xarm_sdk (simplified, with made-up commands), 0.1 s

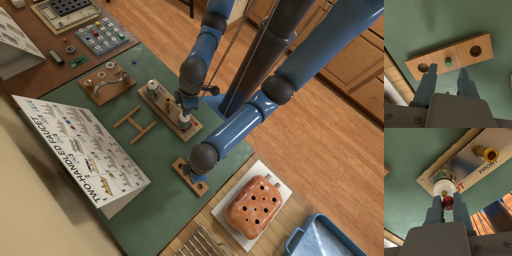R 497 15 1026, 0 -1 -100, -50 -87 1, 18. L 629 206 955, 0 0 -100, -50 -86 0, 34. Base. Camera 806 243 1702, -37 -21 -91, -71 69 13
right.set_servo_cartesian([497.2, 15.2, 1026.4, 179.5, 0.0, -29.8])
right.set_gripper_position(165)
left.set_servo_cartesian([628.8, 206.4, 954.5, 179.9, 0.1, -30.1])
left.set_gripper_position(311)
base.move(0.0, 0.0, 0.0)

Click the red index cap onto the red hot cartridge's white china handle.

right.set_servo_cartesian([499.8, 21.9, 1025.1, 179.9, -0.1, -29.9])
right.set_gripper_position(82)
left.set_servo_cartesian([628.6, 205.7, 955.0, 179.9, 0.1, -30.1])
